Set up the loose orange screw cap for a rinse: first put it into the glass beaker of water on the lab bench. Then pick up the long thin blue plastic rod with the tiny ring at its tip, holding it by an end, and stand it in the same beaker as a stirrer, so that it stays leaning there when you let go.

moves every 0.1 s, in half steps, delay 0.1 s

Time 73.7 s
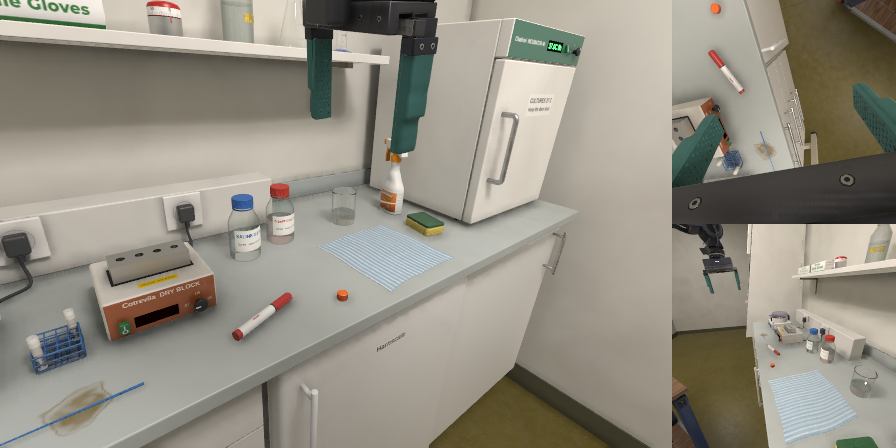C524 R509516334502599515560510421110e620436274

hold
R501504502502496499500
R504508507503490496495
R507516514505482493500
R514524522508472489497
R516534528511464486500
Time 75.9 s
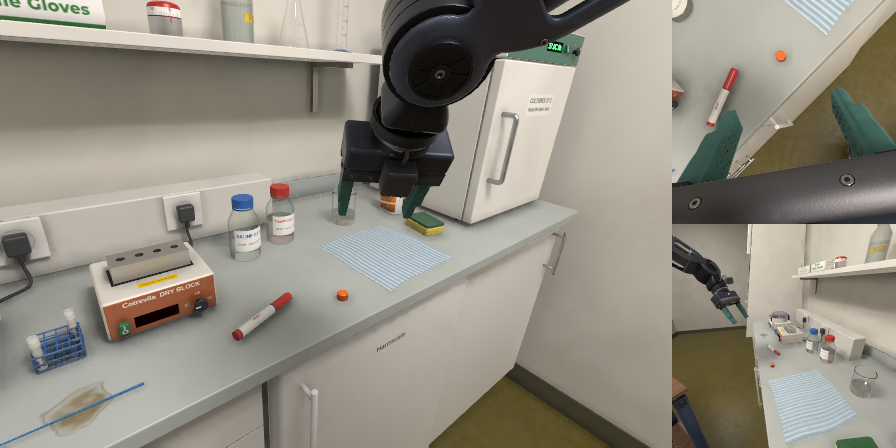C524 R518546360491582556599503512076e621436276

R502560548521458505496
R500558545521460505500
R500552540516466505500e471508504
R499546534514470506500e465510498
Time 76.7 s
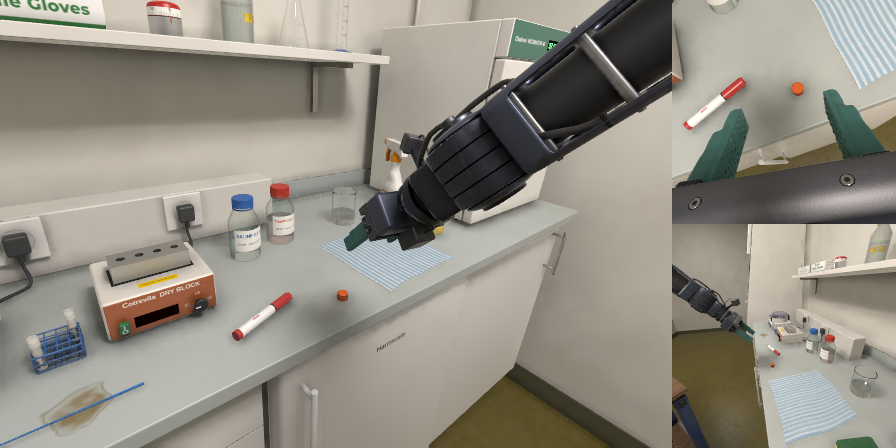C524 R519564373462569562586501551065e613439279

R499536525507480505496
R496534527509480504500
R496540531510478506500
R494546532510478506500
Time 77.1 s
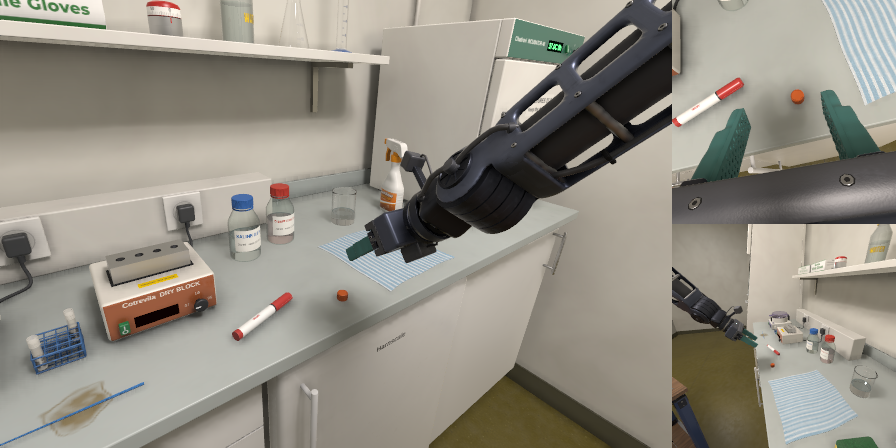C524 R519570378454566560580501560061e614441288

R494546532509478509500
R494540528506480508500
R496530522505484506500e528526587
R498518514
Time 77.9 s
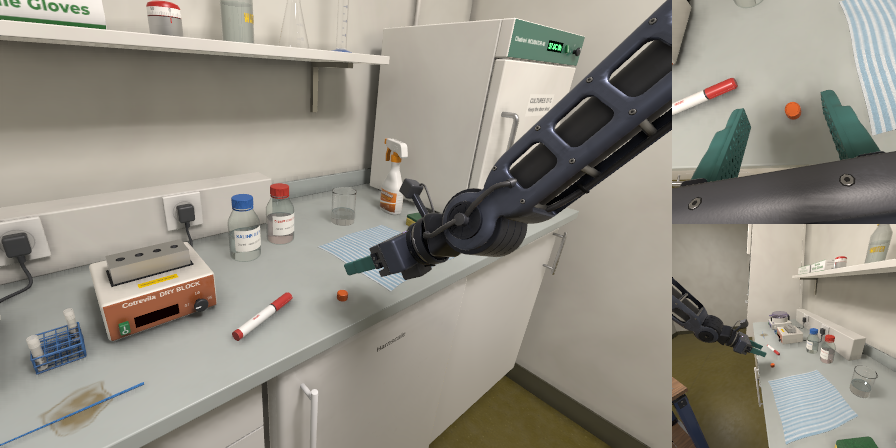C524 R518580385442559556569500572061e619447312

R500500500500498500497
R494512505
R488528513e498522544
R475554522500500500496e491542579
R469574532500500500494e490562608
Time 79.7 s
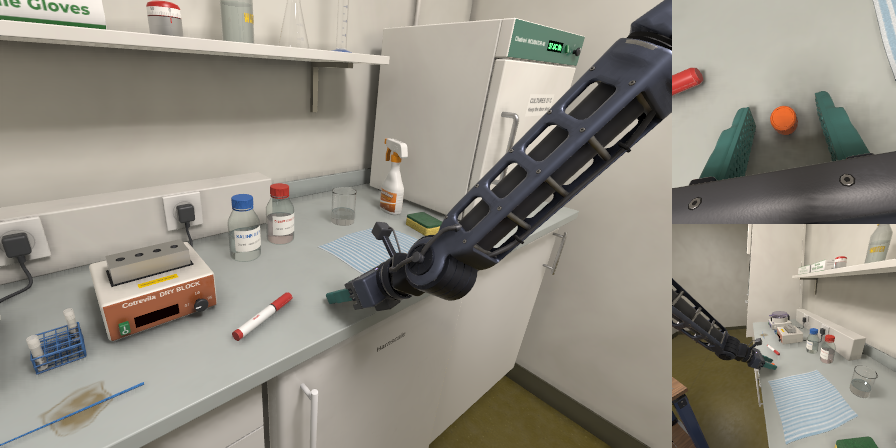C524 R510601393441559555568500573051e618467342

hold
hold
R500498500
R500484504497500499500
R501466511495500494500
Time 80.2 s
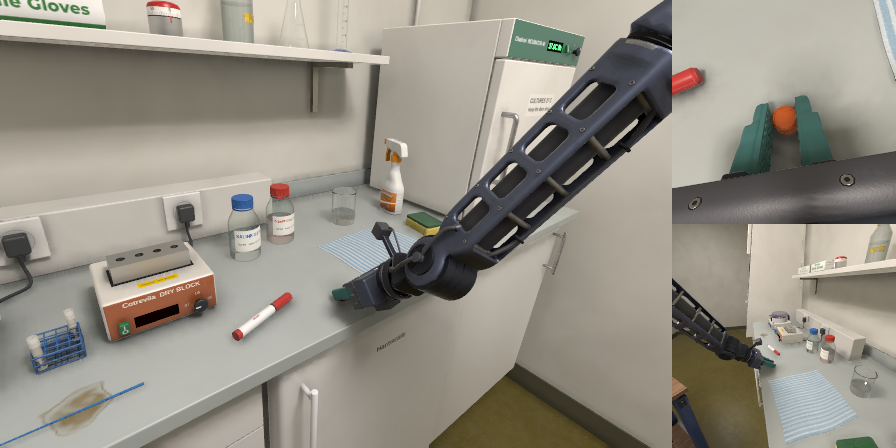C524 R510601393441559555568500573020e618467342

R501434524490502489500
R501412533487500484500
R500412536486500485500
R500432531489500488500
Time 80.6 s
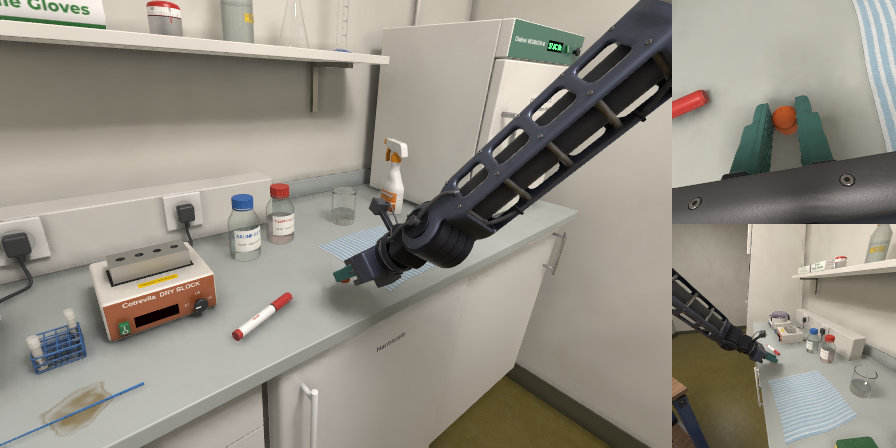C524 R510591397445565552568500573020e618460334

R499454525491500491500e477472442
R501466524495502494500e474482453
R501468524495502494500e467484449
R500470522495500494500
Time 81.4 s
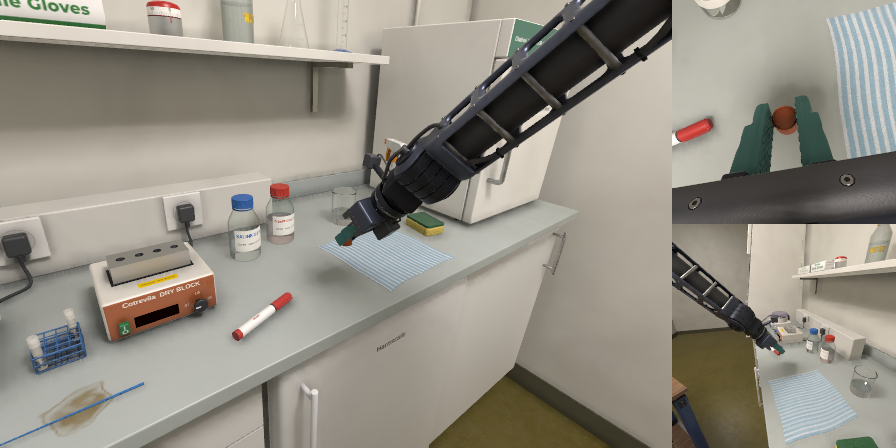C524 R510578406451574546569500573020e606452312

R499474543494500492500e429516453
R500476545494502492500
R499476564494502492500
R499480595492500488500
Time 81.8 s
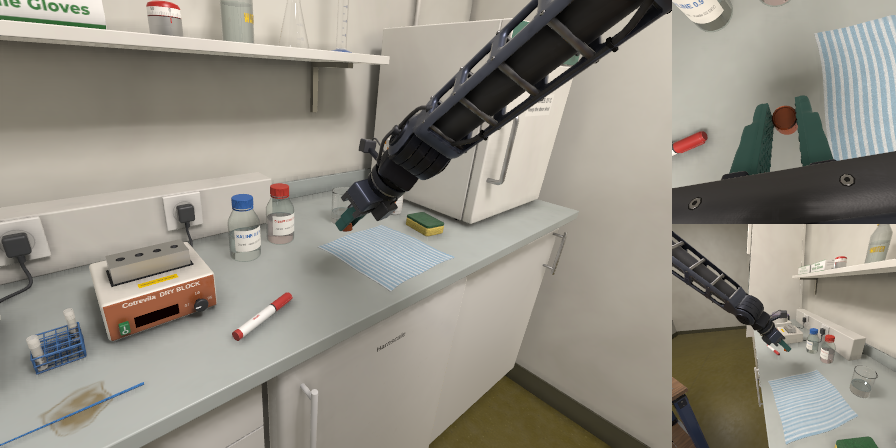C524 R510573413454578543569500573020e593454303

R500488623489500488500
R499494640488500486500
R499498642489500488500
R499500642489500488500
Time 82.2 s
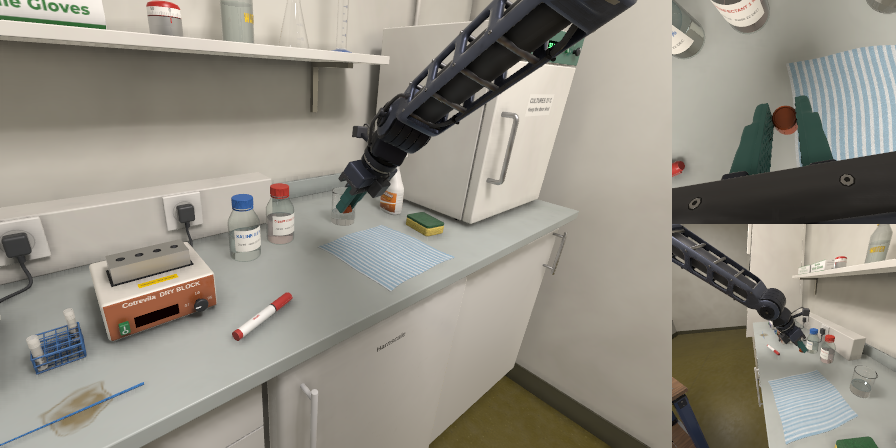C524 R510571433460584538569500573020e583463309

R499500642489500488500
R499500642489500488500
R497500643489500488500
R497498643490500489500
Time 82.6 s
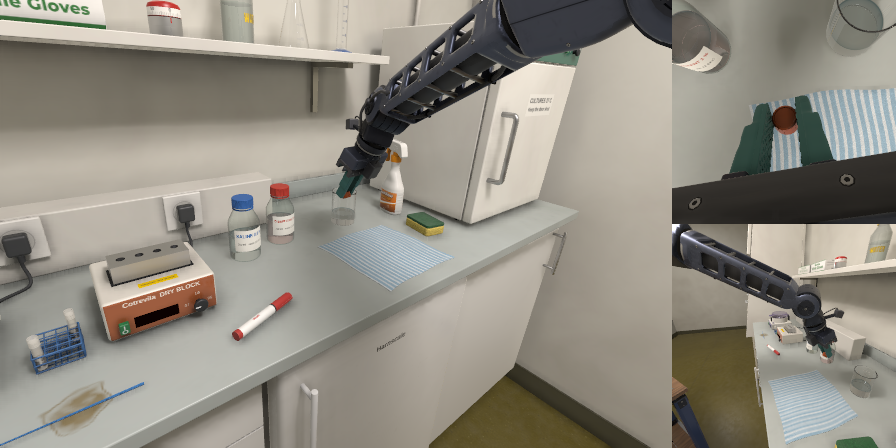C524 R510571456467589532569500573020e575479325

R498500636490500489500
R497500623491500491500
R498500606493500490500
R496500585495500494500
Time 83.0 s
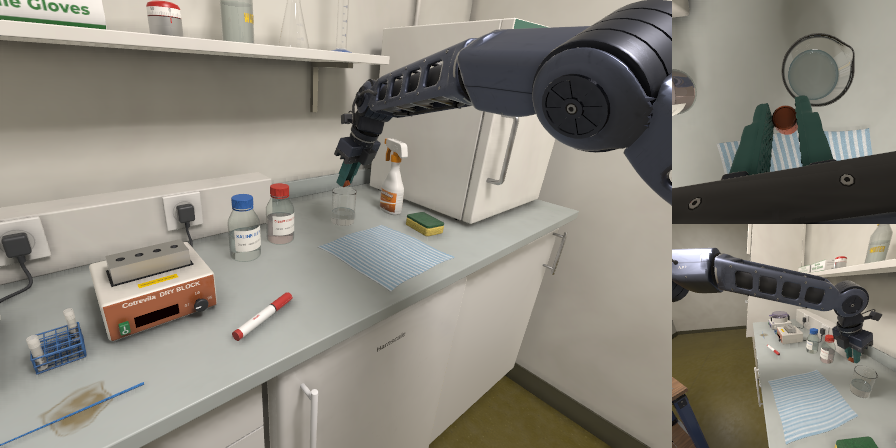C524 R510571479473593526569500573020e574502345

R498500562495500496500
R498498535
hold
hold
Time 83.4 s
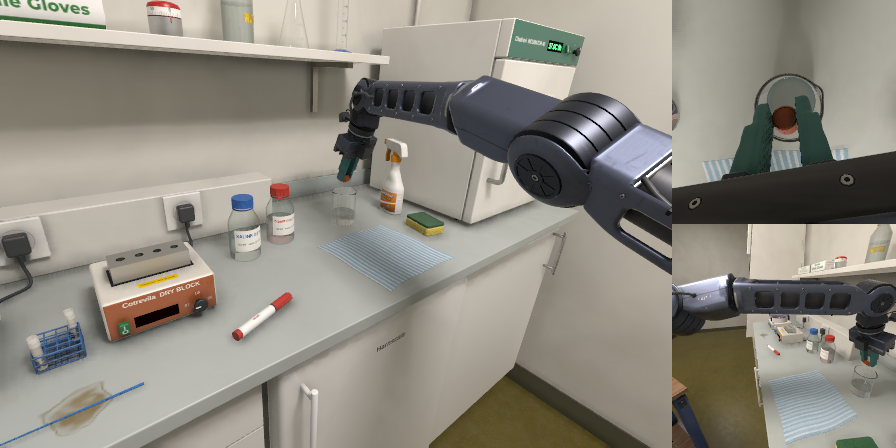C524 R511571489475594523569500573020e579523361

hold
R499514503
R497530504
R497548504
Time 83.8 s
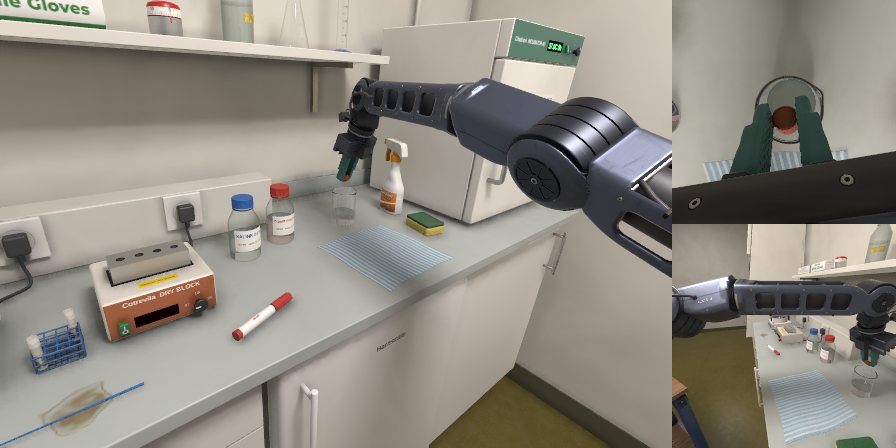C524 R510572489475594524569500573020e579524362

R497556504
R498558501
R498558501
R500552500
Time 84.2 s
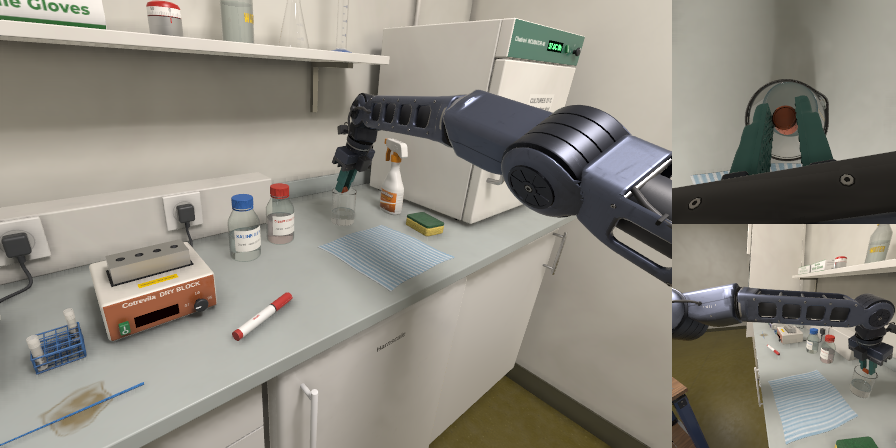C524 R510581490475594524569500573020e578526362

R500544500
R500528500
R500514500500500500510
R500502500500500500504
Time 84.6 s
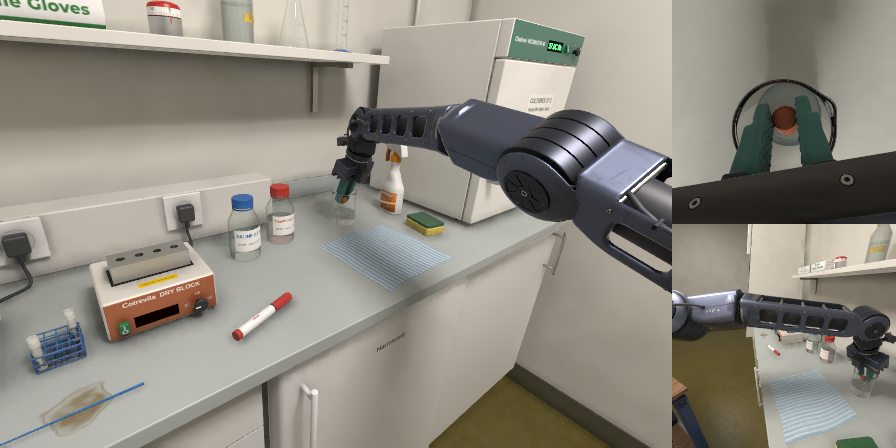C524 R510588489475594524569500573020e576528362

hold
hold
hold
hold
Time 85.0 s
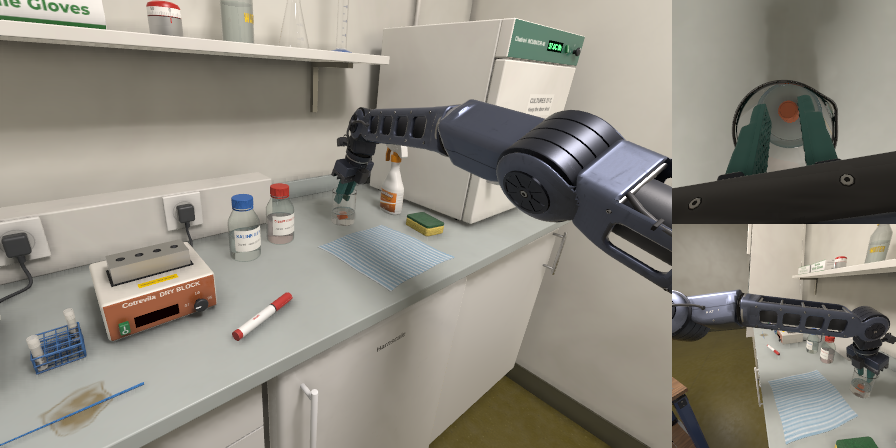C524 R510588489475594523569500573024e576528362

hold
hold
hold
hold
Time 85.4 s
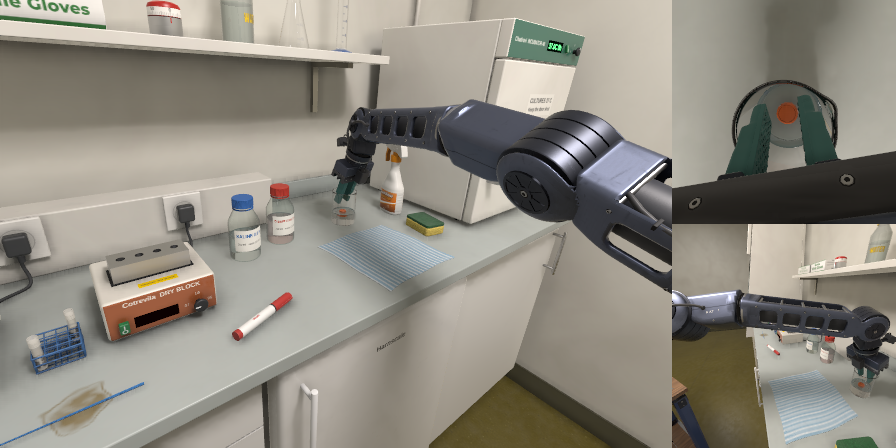C524 R510588490475594524569500573024e576528362

hold
hold
R500480500
R500458500
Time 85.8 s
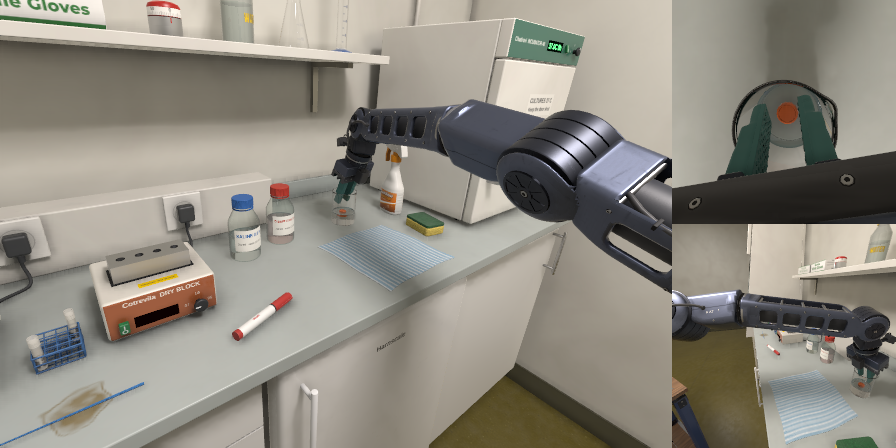C524 R510588490475594524569500573024e576528362

R499424498
R495406491500498500503
R484406463504490503500e499424467
R466420430505478506505
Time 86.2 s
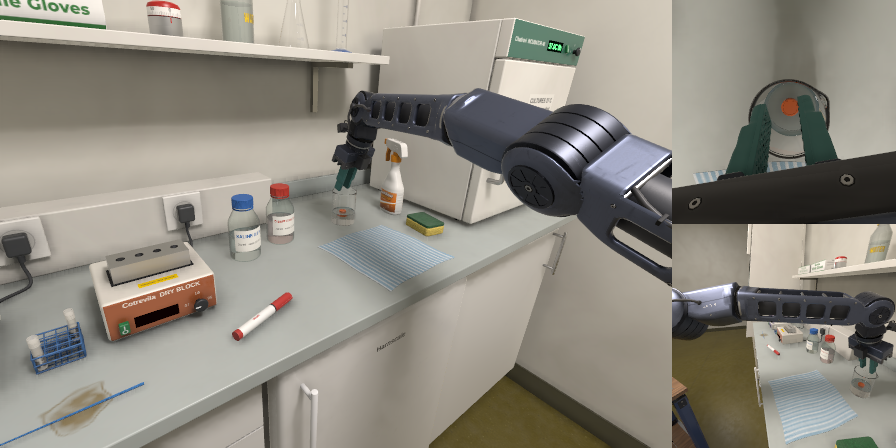C524 R510576489475594524568500573024e578526362

R451446395508468512500
R443472374509462513507
R440490365510460515500
R437496359508460516509
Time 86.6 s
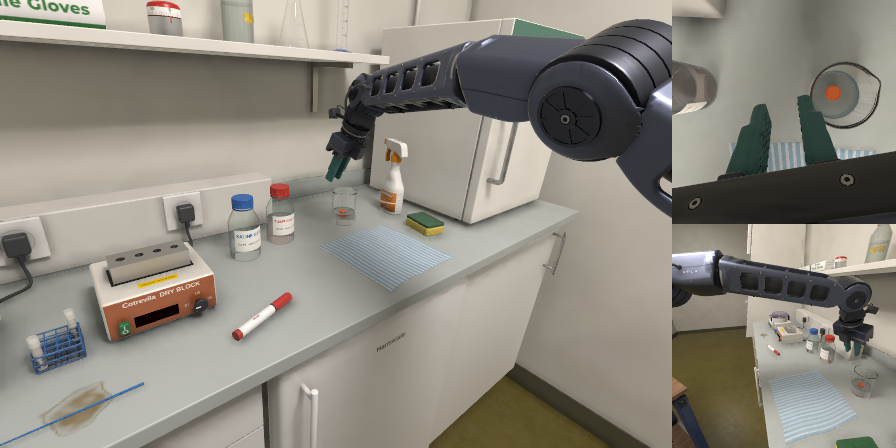C524 R502568473465591523555500584024e575505349

R437496359507460514500
R437496359505460515508
R437496359505460515500
R438498361504460516500
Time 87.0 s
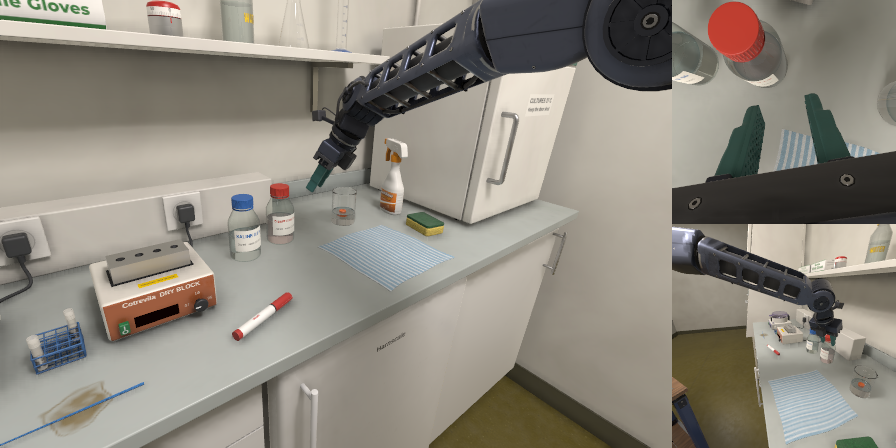C524 R491567450453586517534500594035e575487334

R438498361502460517500
R440500360502460517503
R439504358500460518500
R439506358500462518500
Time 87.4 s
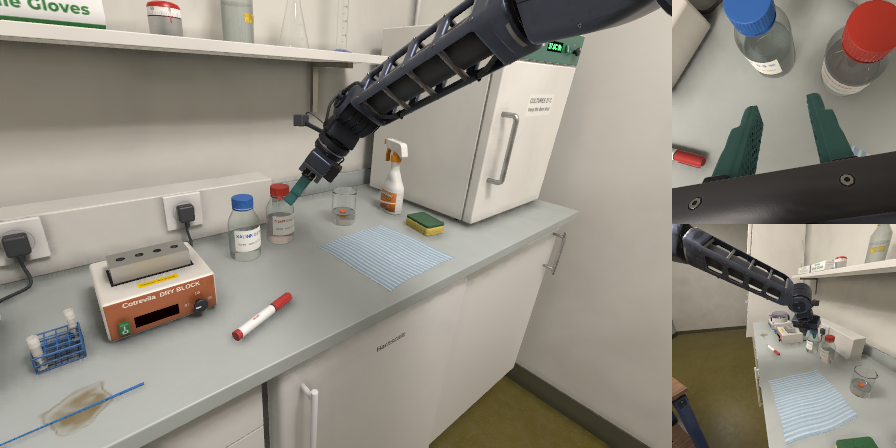C524 R480567427442581507512500599038e580476326

R440510360499462516500
R442512359498464514500
R442514359497464515500
R442516359497464515500
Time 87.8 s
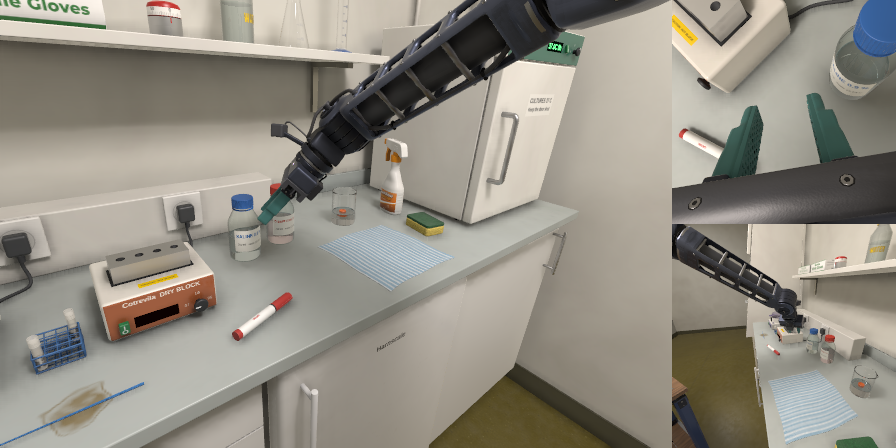C524 R470569403434575494490499600038e583471323

R442520361497466515500
R442520359496466513500
R443522358494466514500
R444524360494466514500
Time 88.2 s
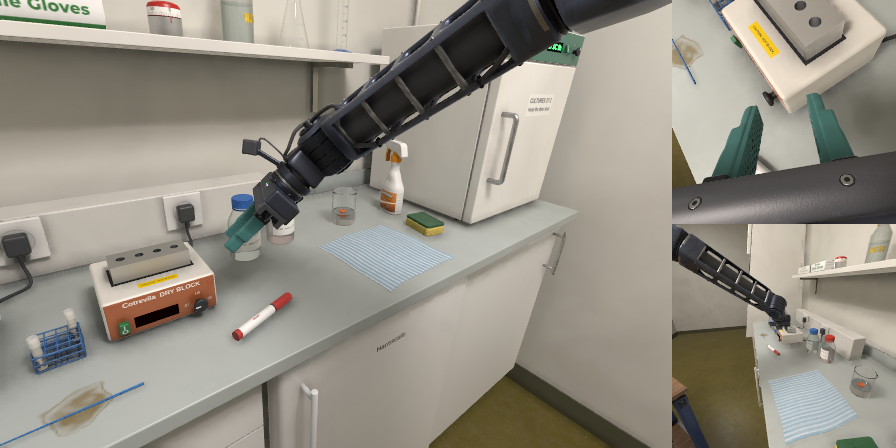C524 R459572380431569479471500596038e583470321

R445526362493466513500
R445526362493468513500
R445526362493468513500
R448528363493468513500
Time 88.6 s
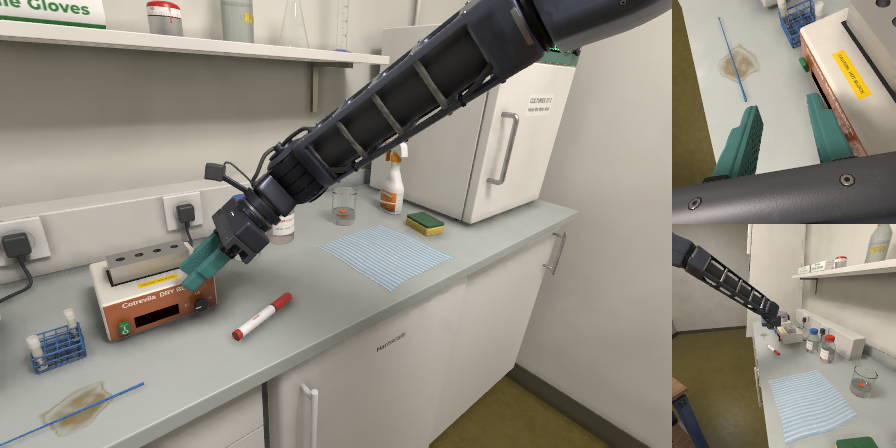C524 R450577357431563464453500588038e580472321

R453544378492470511500
R458564396493476508500
R468582429494484505500
R476592454
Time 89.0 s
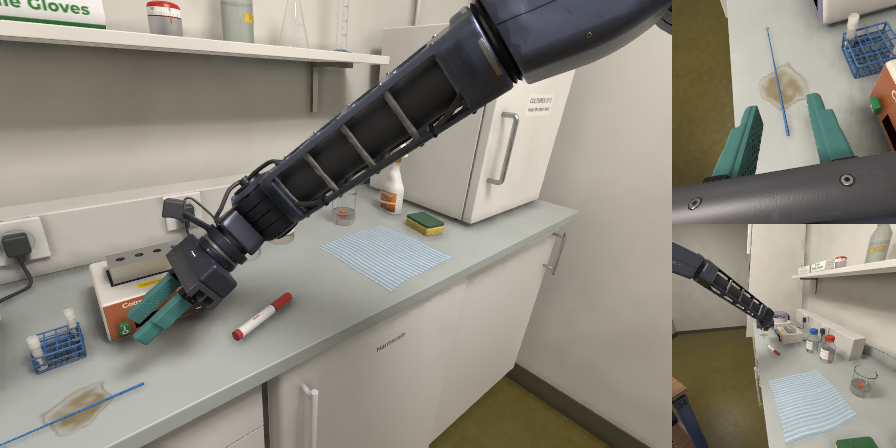C524 R442584338435558451440500580038e574478322

R486584478499496503500
R492568488
R498540496
R499520498
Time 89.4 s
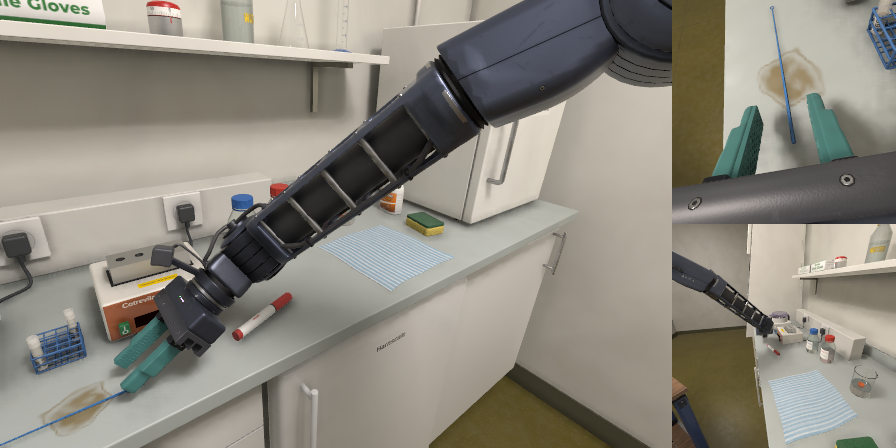C524 R439598333435556448437500578038e568487326

hold
hold
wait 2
R501502502500500500483
R501506502
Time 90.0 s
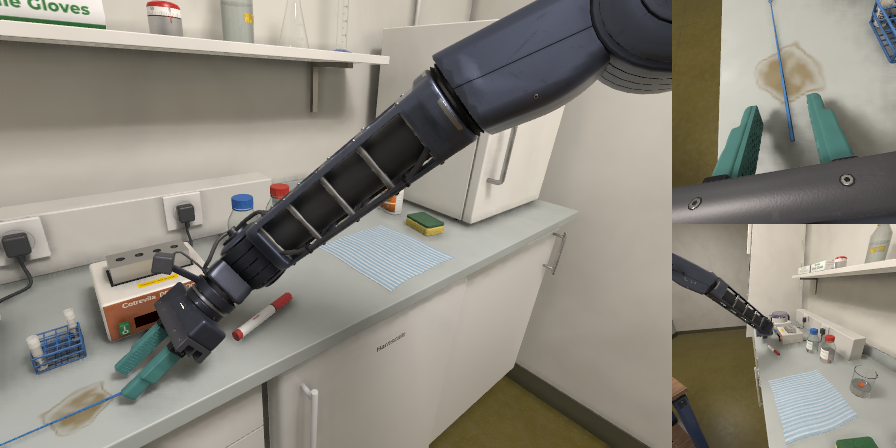C524 R439599333435556448438500578038e568488327

R499510503
R499512503
R498514501
R500516500
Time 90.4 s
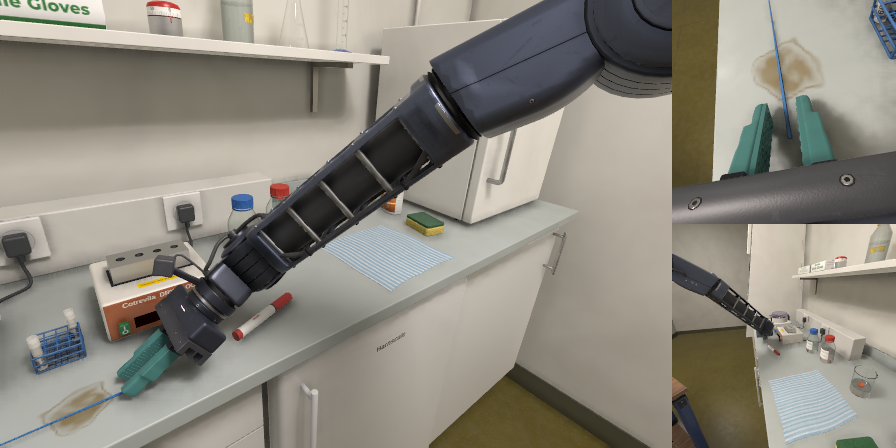C524 R439601333435556448437500578021e567489327

R500516500
R500500500
hold
hold
hold
